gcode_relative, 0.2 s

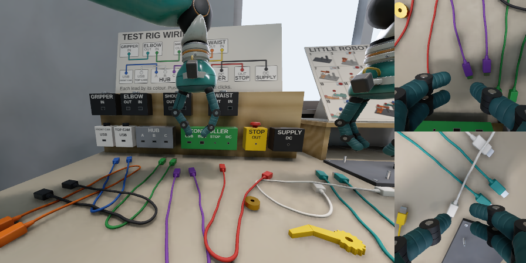R 373 -392 104, 4 -11 -99, 99 17 2, 20, tips 0 -19 146, 12 18 147, -12 18 146. L 494 -64 123, 2 -2 -100, 29 96 -1, 21, tips 0 19 145, 12 -19 147, -12 -19 147. Base. Head -9 9. Camera 188 -15 169, 97 -16 -16, -16 -99 0

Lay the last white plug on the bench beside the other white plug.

T1 G91 G1 X2.4 Y20.3 Z1.1 A0.0 B0.2 C12.8 S20.8
T2 G91 G1 X4.4 Y-16.7 Z-3.3 A-0.5 B-0.9 C-1.3 S20.7
